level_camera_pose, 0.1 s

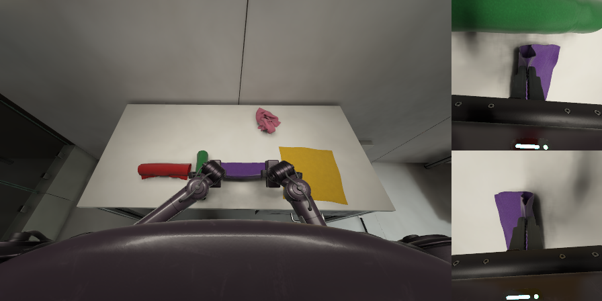R 194 690 293, 1 93 36, 0 36 -93, 2. L -44 689 293, 0 93 36, 0 -36 93, 2. Base. Head 0 58. Camera 1642, 0 85 53, 100 0 0
R548672323501593536500536407002 L489672323500593536500464593002 B500500500 E500500

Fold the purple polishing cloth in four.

R548677319499591541500541409003 L489677319501591540500460591003
